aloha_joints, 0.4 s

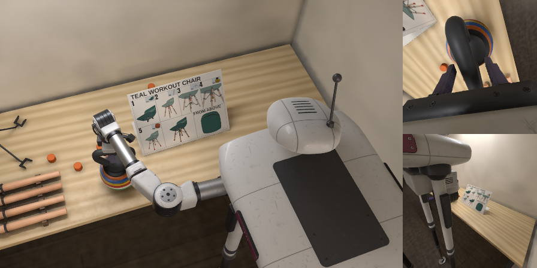R joints -97 95 86 82 86 94 119, 573 484 941, 1 1 -100, -97 26 0, 58. Torso joints 619. Base. Camera -317 470 2395, 50 -20 -84, -33 -94 2
[-1.690, 1.657, 1.502, 1.437, 1.501, 1.642, 2.082, 0.52, 0.619, 0.000, 0.000, 0.000]

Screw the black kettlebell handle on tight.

[-1.681, 1.720, 1.452, 1.409, 1.448, 1.703, 2.101, 1.00, 0.619, 0.000, 0.000, 0.000]
